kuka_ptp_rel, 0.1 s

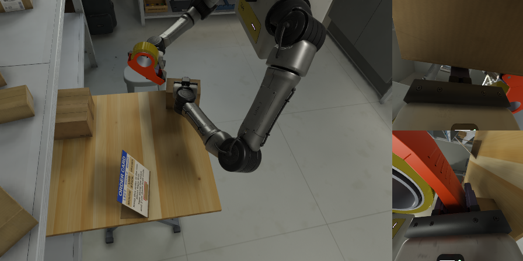R joints 11 37 -44 97 132 -39 147, 420 -86 249, 22 98 -4, 34 -11 -93, 30. L joints 31 35 -80 108 107 -31 -77, 284 -37 235, -23 -93 -30, 97 -24 0, 0. Torso joints 234. Base. Camera 485 826 1079, -18 -57 -80, -98 21 7

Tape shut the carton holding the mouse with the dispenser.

R: PTP_REL {A1 -0.72, A2 -2.22, A3 0.82, A4 -3.32, A5 -0.45, A6 -1.86, A7 -4.69}
R: GRIP(0.0)
